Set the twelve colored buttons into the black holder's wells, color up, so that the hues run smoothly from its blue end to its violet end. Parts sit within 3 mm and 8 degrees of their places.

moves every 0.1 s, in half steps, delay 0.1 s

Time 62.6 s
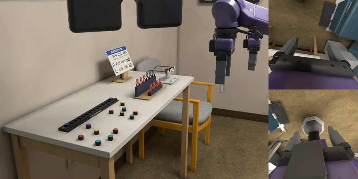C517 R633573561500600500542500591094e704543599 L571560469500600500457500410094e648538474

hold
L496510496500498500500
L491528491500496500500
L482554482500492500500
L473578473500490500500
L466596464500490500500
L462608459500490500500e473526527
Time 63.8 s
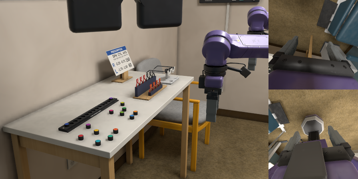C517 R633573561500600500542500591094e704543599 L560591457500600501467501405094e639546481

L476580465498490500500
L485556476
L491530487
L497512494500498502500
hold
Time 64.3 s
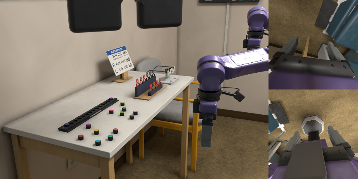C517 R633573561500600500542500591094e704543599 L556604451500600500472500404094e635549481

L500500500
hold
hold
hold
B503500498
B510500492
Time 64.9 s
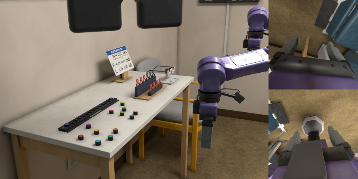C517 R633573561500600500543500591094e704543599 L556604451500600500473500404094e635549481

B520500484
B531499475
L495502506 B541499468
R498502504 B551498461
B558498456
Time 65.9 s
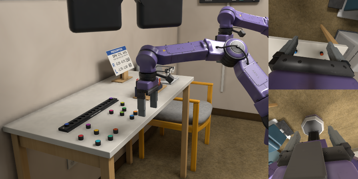C517 R612573606500600500564500577094e691543622 L510605519500600500449500414094e596549523

B573496444
R502498500 B570496446
B565497451
B560497456
B552498461
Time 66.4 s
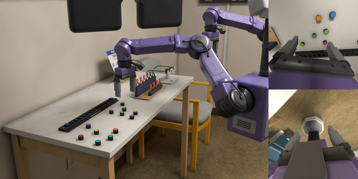C517 R603573645500600500578500562094e684543647 L486605581500600500433500426094e570549572

B543498466
L502498496 B533499475
B523499483
R501498494 L501498492 B512499492
hold
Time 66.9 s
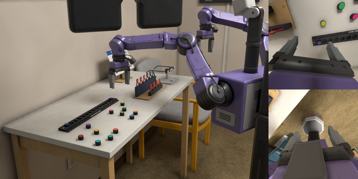C517 R602573662500600500583500556094e682543657 L480605607500600500427500432094e563549591

hold
hold
hold
hold
hold
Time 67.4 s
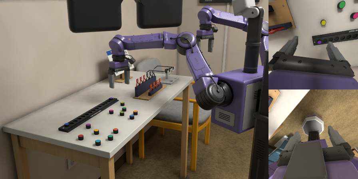C517 R602573661500600500583500556094e682543656 L480605606500600500427500432094e563549591

hold
hold
hold
R500498500 L500498500 B500500500
R500488500e500488500 L500488500e500488500
R500472500e500472500 L500472500e500472500
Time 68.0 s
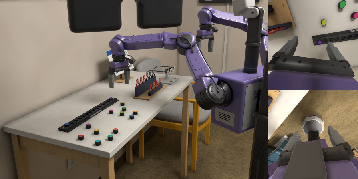C517 R602573661500600500583500556094e682543656 L480604606500600500427500432094e563548591

R500452500e500454500 L500452500e500454500
R500438500e498442498 L500438500e500442498
R500430498e498438496 L500430498e498438496
R500434500e498438496 L500434498e500438496
R500442500e500442500 L500442498e500442500
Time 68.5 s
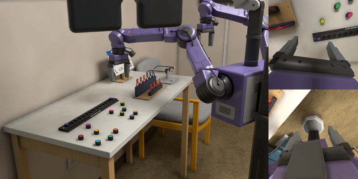C517 R602563661500600500583500556094e682535656 L480594606500600500427500432094e562540590

R500456500e503448506 L500456500e502448504
hold
hold
hold
hold
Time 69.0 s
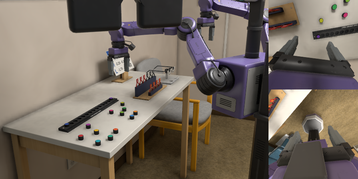C517 R602556661500600500583500556094e682526657 L480587606500600500427500432094e563531591

L500498500
hold
L502498500500500500492
L503502492500504500500
L506510481500512500492
L510520461500522500500
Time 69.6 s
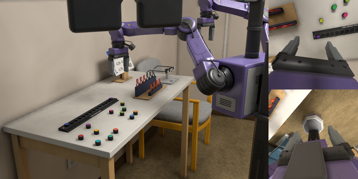C517 R602556661500600500583500556094e682526657 L480588605500600500426500433078e563531591

L515528443500532500491
L520534428500542500500
L523538420500546500492
L524542416500550500500
L524542416500550500491
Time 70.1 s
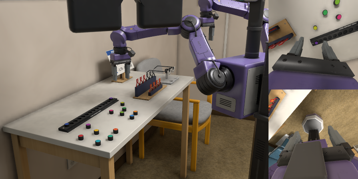C517 R602556661500600500583500556094e682526657 L483593594500600500412500452061e566529589

L524544414498550500500
L524544414498550500492
L524542414498550500500
L524542414500550500494e500486482
L524542414500550500500e496488481
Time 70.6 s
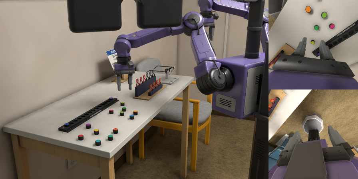C517 R602556661500600500583500556094e682526657 L488603575500600500401500488038e568525585

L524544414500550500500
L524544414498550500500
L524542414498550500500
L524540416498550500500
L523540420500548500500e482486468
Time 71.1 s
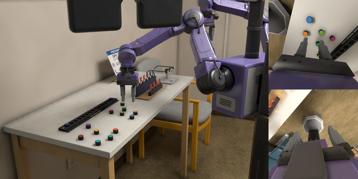C517 R602556661500600500583500556094e682526657 L493611560500600500402500519038e567522581

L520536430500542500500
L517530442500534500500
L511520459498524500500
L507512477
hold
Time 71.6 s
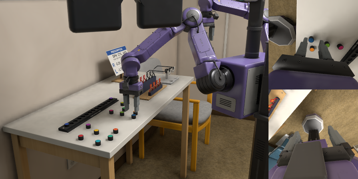C517 R602556661500600500583500556094e682526657 L496617547500600500410500543038e563520574

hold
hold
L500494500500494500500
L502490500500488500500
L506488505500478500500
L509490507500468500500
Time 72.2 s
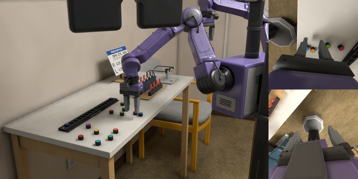C517 R602556661500600500583500556094e682526657 L496617546500600500409501542038e563520574

L513494510500460500500
L513496510500454500500e515510526
L513498510500452500500
L513498510500452500500
L513500512500452500500
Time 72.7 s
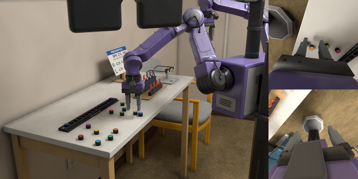C517 R602556661500600500583500556094e682526656 L499616548500600500401500517038e566521578

L513500510500450500500
L513500510500450500500e511510523
L513502510500450500500e511512523
L513502512500452500500e511512523
L515502512500452500500e514512522
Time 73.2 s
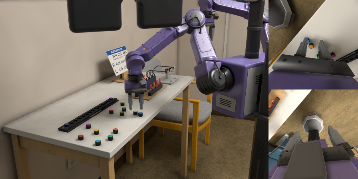C517 R602556661500600500583500556094e682526656 L501616550500600500402500480038e569523583

L515502510500450500500e514510520
L513502510500450500500e512512519
L513504510500450500500
L513504510500452500500e511502505
L513506510502452500500e513496495
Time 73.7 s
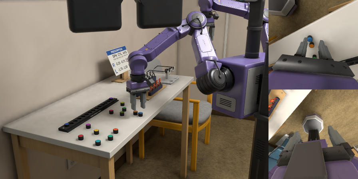C517 R602556661500600500583500556094e682526657 L504616552500600500413500451038e571525586

L513504510502456500500e511494493
L511504507500462500500e511496495
L507504507500470500500e509496495
L506504505500480500500
hold
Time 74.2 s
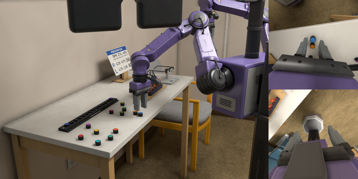C517 R602556661500600500583500556094e682526657 L506617554500600500431500428038e574525586

L502500500
hold
hold
L498514498
L498528498500500500494
L498536498
